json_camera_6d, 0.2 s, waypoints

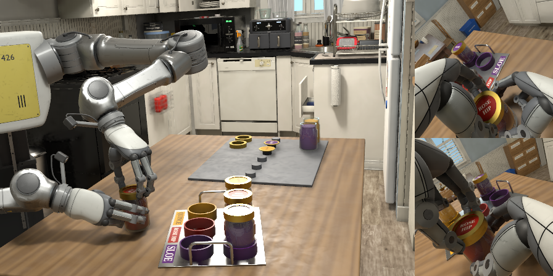R -171 167 1142, 70 27 67, 65 15 -74, 52, tips 13 17 134, 26 85 135, 7 85 135, -11 46 60. L -172 117 1130, 6 96 26, -78 -12 61, 53, tips 13 -17 134, 26 -85 135, 6 -86 135, -11 -43 66. Base. Camera 484, -6 -97 -25
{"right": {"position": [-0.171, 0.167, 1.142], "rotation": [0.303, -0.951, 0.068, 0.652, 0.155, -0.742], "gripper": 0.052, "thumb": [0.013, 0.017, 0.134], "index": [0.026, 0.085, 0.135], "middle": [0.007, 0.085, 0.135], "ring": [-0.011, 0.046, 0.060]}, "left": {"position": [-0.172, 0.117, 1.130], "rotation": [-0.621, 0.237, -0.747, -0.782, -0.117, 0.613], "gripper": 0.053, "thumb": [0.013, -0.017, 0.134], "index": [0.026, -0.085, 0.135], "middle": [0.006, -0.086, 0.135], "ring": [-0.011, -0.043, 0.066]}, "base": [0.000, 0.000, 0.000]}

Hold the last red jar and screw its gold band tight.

{"right": {"position": [-0.171, 0.167, 1.143], "rotation": [0.303, -0.951, 0.068, 0.652, 0.155, -0.742], "gripper": 0.038, "thumb": [0.017, 0.059, 0.120], "index": [0.024, 0.062, 0.131], "middle": [0.006, 0.064, 0.129], "ring": [-0.011, 0.045, 0.060]}, "left": {"position": [-0.172, 0.117, 1.131], "rotation": [-0.877, 0.168, -0.449, -0.476, -0.193, 0.858], "gripper": 0.038, "thumb": [0.014, -0.038, 0.131], "index": [0.025, -0.074, 0.134], "middle": [0.006, -0.075, 0.133], "ring": [-0.011, -0.044, 0.063]}, "base": [0.000, 0.000, 0.000]}
